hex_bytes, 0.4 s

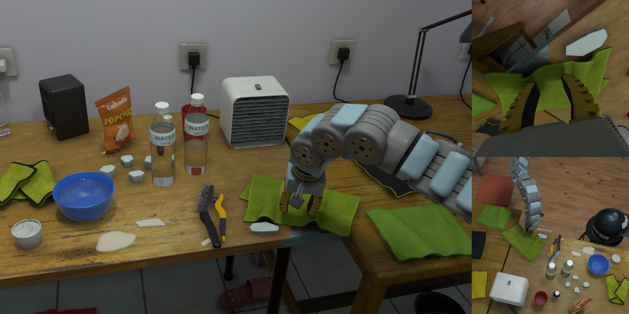R 193 678 810, 2 97 26, -100 0 8, 44. Base. Camera 1471, 4 56 83, 100 -7 0

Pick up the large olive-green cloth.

8357CE85F80080080086A800800800
